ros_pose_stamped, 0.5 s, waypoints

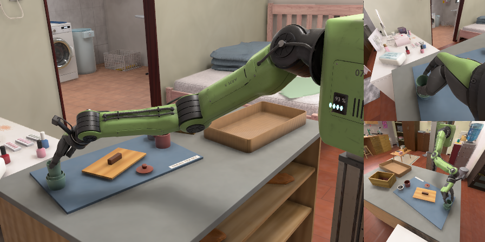R 511 -712 99, 57 -28 -77, -45 -89 -1, 23, tips 15 21 124, 15 72 125, 6 45 63, -10 42 56. Base. Camera 753 397 608, -51 -79 -35, -83 56 -5
pose: {position: {x: 0.5106, y: -0.7124, z: 0.0993}, orientation: {x: 0.916, y: -0.220, z: 0.328, w: 0.076}}
gripper: {position: 0.0226}
thumb: {thumb_x: 0.0148, thumb_y: 0.0206, thumb_z: 0.1244}
index: {index_x: 0.0150, index_y: 0.0720, index_z: 0.1255}
middle: {middle_x: 0.0062, middle_y: 0.0445, middle_z: 0.0631}
ring: {ring_x: -0.0099, ring_y: 0.0423, ring_z: 0.0560}
base: {forward: 0.0000, left: 0.0000, turn_left: 0.000}

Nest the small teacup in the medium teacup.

pose: {position: {x: 0.5100, y: -0.7127, z: 0.0684}, orientation: {x: 0.922, y: -0.193, z: 0.330, w: 0.065}}
gripper: {position: 0.0073}
thumb: {thumb_x: 0.0159, thumb_y: 0.0323, thumb_z: 0.1225}
index: {index_x: 0.0163, index_y: 0.0604, index_z: 0.1233}
middle: {middle_x: 0.0063, middle_y: 0.0446, middle_z: 0.0631}
ring: {ring_x: -0.0098, ring_y: 0.0415, ring_z: 0.0565}
